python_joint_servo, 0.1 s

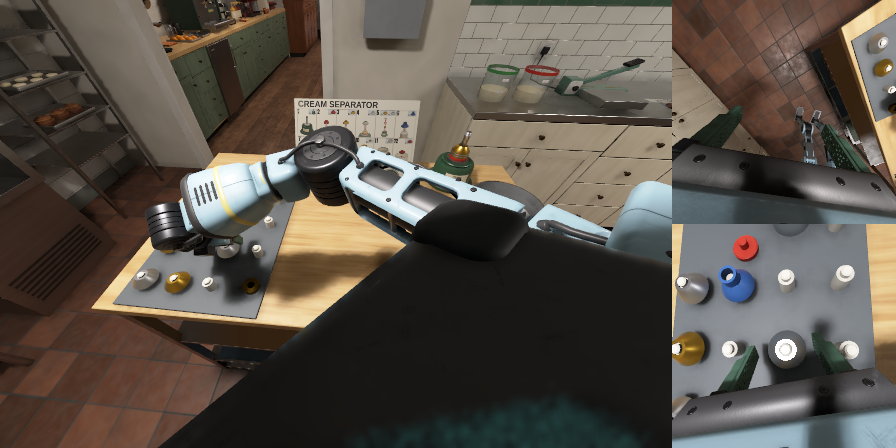R joints 106 3 -110 67 -116 77 106, 619 -56 896, 41 -29 -86, -56 -83 0, 75. L joints 138 63 -101 92 104 -104 30, 472 410 1161, 0 0 -100, 0 -100 0, 110. Torso joints 465. Base. Head -40 48. Camera 136 -51 1381, 51 -43 -74, -64 -77 0
right.servo_j([1.851, 0.057, -1.914, 1.167, -2.016, 1.347, 1.851])
right.gripper.move(0.075)
left.servo_j([2.414, 1.092, -1.767, 1.611, 1.815, -1.820, 0.527])
left.gripper.move(0.110)
torso.move(0.465)
base.move(0.000, 0.000, 0.000)
head.move(-0.698, 0.836)

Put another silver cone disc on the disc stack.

right.servo_j([1.819, 0.046, -1.927, 1.139, -2.037, 1.322, 1.855])
left.servo_j([2.414, 1.092, -1.767, 1.612, 1.816, -1.821, 0.527])
